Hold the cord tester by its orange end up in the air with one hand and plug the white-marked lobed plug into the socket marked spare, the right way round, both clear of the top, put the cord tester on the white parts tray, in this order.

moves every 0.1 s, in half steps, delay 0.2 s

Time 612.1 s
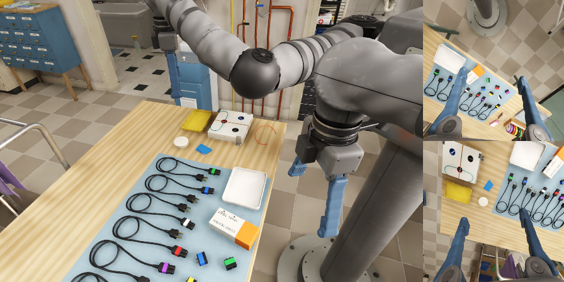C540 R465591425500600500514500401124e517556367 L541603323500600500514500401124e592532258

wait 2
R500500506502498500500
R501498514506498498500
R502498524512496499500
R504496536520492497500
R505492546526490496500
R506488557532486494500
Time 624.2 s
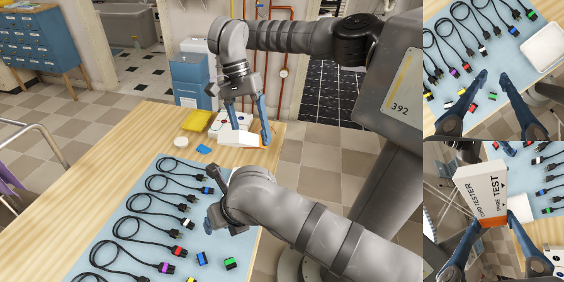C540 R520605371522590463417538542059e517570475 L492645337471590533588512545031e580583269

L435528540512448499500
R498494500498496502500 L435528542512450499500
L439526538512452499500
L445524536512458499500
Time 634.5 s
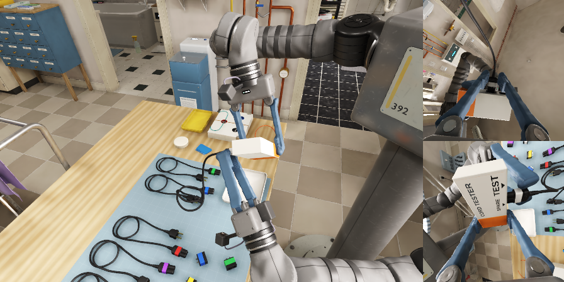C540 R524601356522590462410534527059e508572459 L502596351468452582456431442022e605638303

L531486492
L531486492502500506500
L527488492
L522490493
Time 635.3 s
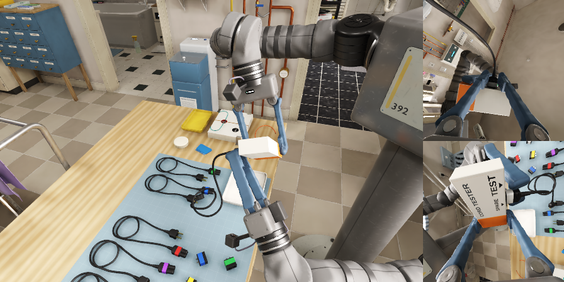C540 R525601356522590462409533524059e507572458 L507594350467451581459430441022e610641302

hold
L508496501502504500500
L500498502
L492502505502506498500
R484500501500508498500 L483506509
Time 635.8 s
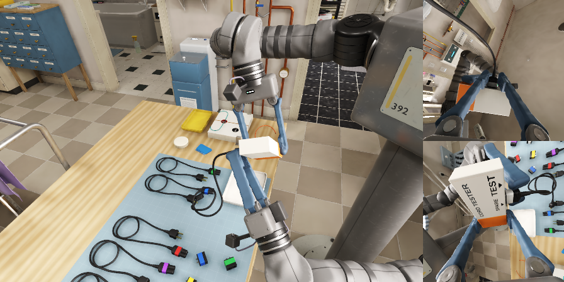C540 R525601356522590463409533524059e507572458 L507594350466451581459430441022e610641302

L483506509500504498500
L485506507500502498500
L490506505
hold
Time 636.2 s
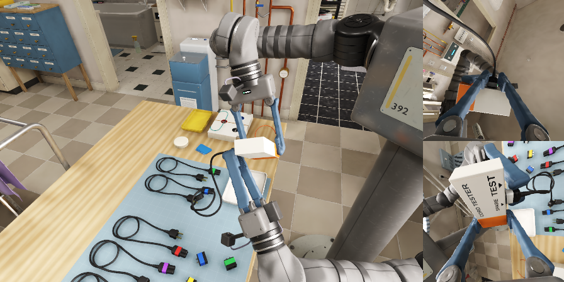C540 R524601356522590462410534527059e508572459 L504594351468451581457431442022e607639302

hold
hold
L502500502
L506500500498498500511
hold
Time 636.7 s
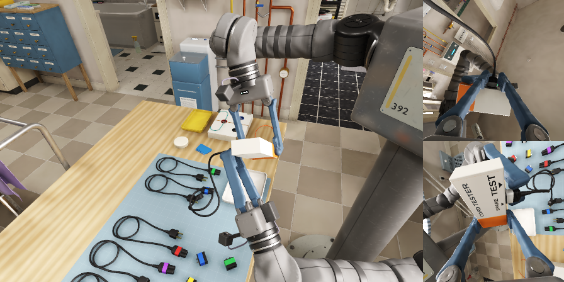C540 R523601356522590462411534529059e508572459 L504595351469451581456432442022e606639302

L504500500
L502500500500500500500
hold
hold
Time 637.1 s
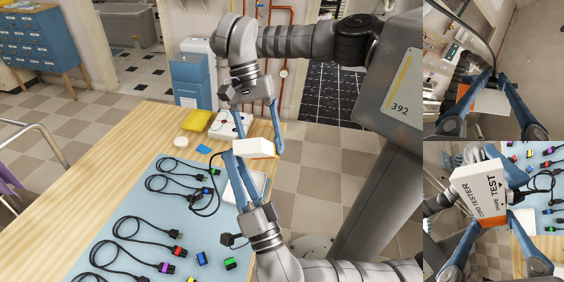C540 R523601356522590462410534528059e508572459 L504595351468451581456431442022e607639302

R500498500
hold
L500502500
L501506492
L501514480
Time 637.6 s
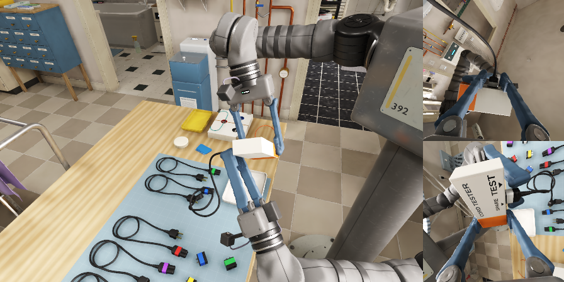C540 R523601356522590462410534528059e508572459 L504595351468451581456432442033e607639302

R500500502 L501524458
R499500508504500500500 L498530438
R498502528512498501500 L488522415
R497504552520498501500 L477508398e471466450
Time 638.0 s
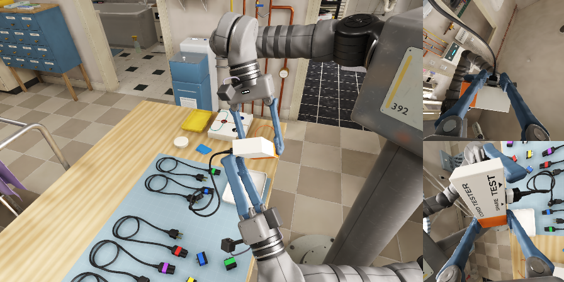C540 R523601356522590462410534528059e508572459 L505597347468451581456432442033e608639300

R495510580532496502500 L464490385e458452443
R495516600542496503500 L458474383e448440442
R495524608550494503500 L459470397
R495532606554494504500 L467474422
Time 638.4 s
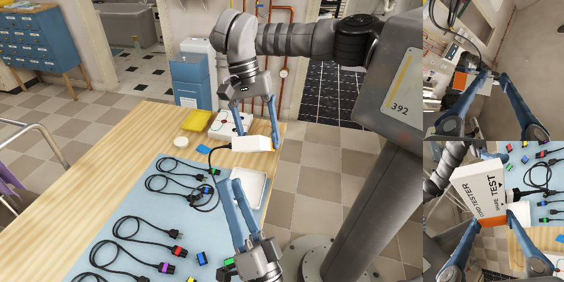C540 R523602365522594473410530530059e508569461 L501598331468451581456431442033e605635293

R495542598554494504500 L479484452
R496552586554494504500
R497562574554494504500 L497496490
R498570562554494504500
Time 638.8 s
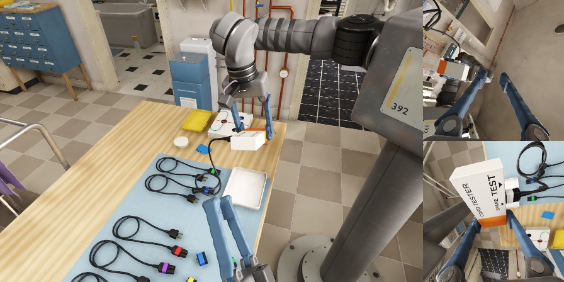C540 R522607381521598500408519535059e509564462 L496595319469451581456431442033e598627286

R497580550554494504500
R497588538552496503500
R498598526544496505500
R499604516532496504500
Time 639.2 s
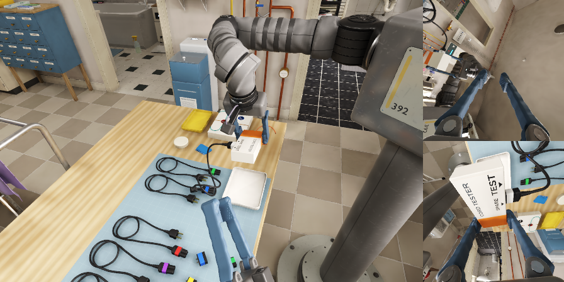C540 R521619391519594529407508536059e506563456 L496594318468451581456432442033e597626285

R499608510520496503500e489538459
R500610504e496546474
R500608502
R500602500
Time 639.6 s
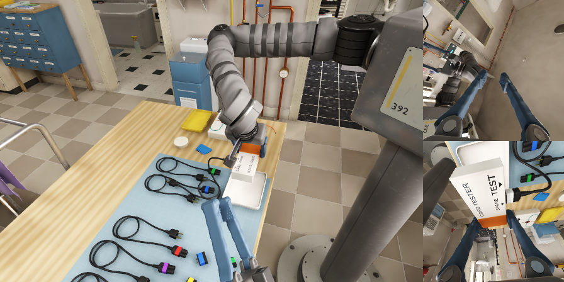C540 R521635394517587547406500535059e503567446 L496594318468451581456432442033e597626285

R500582500
R500560500
R500534500
hold
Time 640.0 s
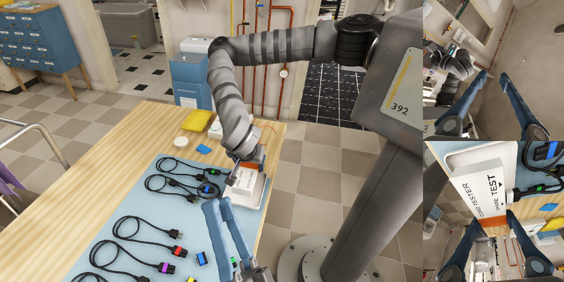C540 R521651394517586547406499535059e503575444 L496594318468451581456432442033e597626285

R500506498
hold
hold
hold
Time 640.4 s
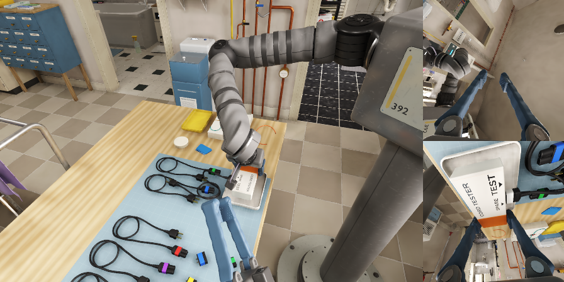C540 R521654394516587547406499534059e503577444 L496594318468451581456432442033e597626285

R500504500
R500510500
R500520500
R500528500
R500532502
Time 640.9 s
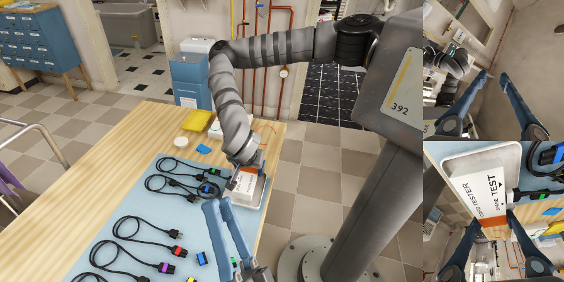C540 R521655394517587547406499534059e503577444 L496594318468451581456432442033e597626285

R500532500
R500524502
R500516500
hold
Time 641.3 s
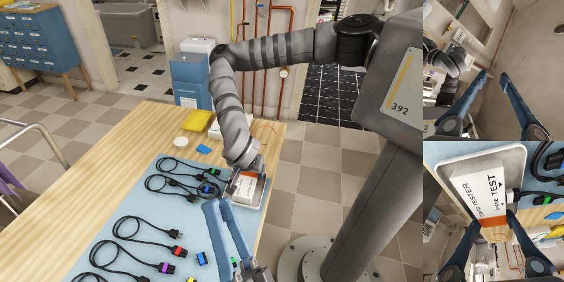C540 R521660394517587547406499534059e503580443 L496594318468451581456432442033e597626285

hold
hold
hold
R500502500500500500510
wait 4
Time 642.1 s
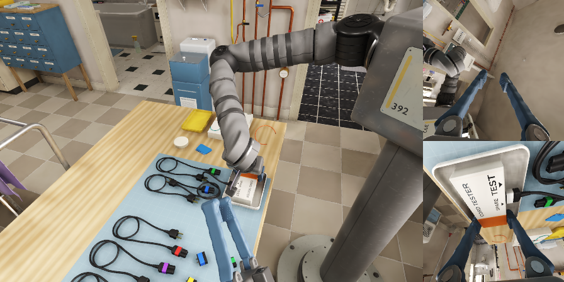C540 R521661394516587547406499534059e504581443 L496594318468451581456432442033e597626285

hold
R500494500
R500482500
R500460500
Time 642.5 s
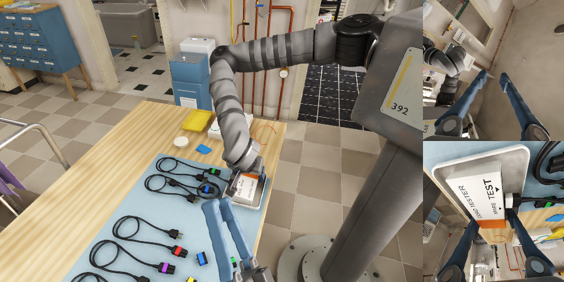C540 R521661394516587547406499534069e504581443 L496594318468451581456432442033e597626285

R500434500
R500412500
R500398500
R500398500
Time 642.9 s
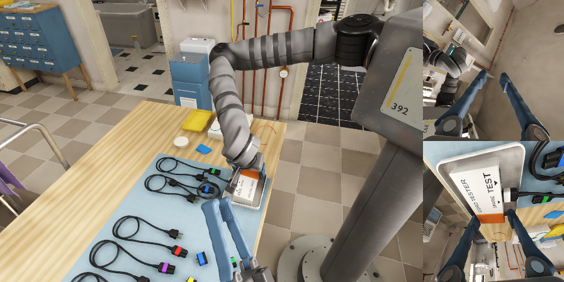C540 R521656394516587547406499534069e503578444 L496594318468451581456432442033e597626285

R500414502
R500438502
R500464500
hold
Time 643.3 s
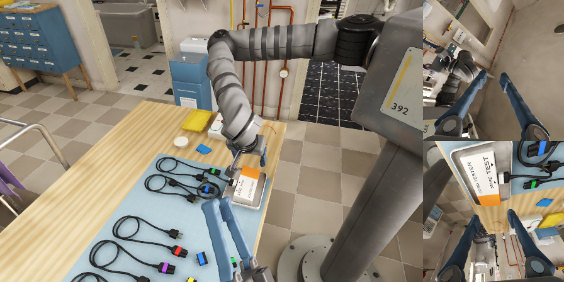C540 R521641394516587546406499534069e502569445 L496594318468451581456432442033e597626285

hold
hold
hold
hold
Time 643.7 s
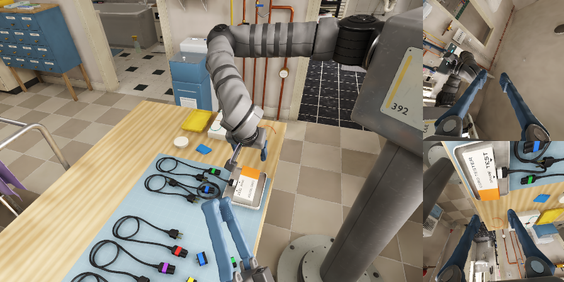C540 R521636394516587547406499534069e502566445 L496594318468451581456432442033e597626285

hold
hold
hold
hold
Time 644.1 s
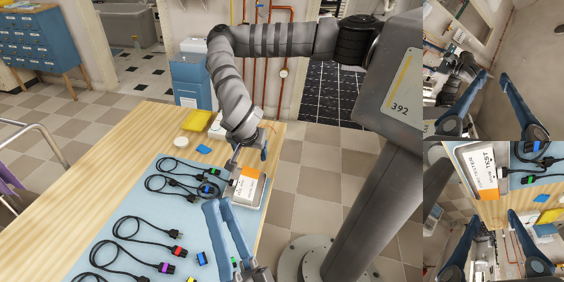C540 R521636394516587547406499534069e502566445 L496594318468451581456432442033e597626285

hold
hold
hold
hold
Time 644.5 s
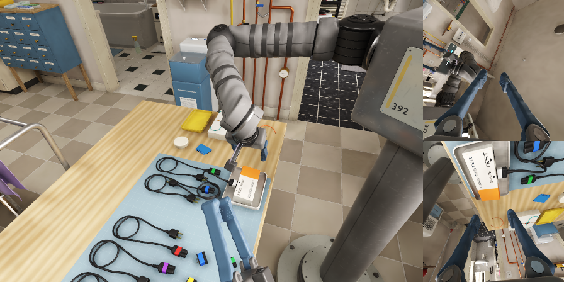C540 R521636394516587547406499534069e502566445 L496594318468451581456432442033e597626285

done
